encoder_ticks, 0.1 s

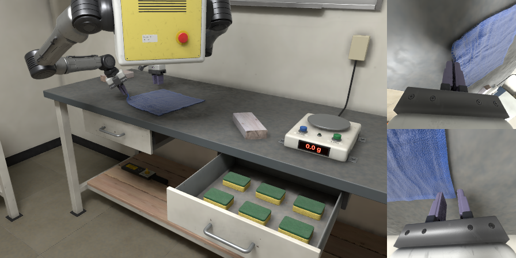R joints 62 13 -76 57 65 -87 -78, 609 -102 219, -9 -6 -99, 85 51 -11, 26. L joints 46 39 -72 101 72 -63 53, 461 103 220, -1 -46 -89, -2 -89 46, 3. Torso joints 481. Base. Camera -1157 212 700, 88 -26 -40, -28 -96 1
2756,2197,1179,2699,2785,1058,1159,26,2576,2488,1230,3201,2866,1333,2649,3,481,0,0,2048

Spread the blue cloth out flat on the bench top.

2756,2197,1179,2700,2785,1057,1160,26,2543,2521,1239,3167,2941,1410,2545,12,481,0,0,2048
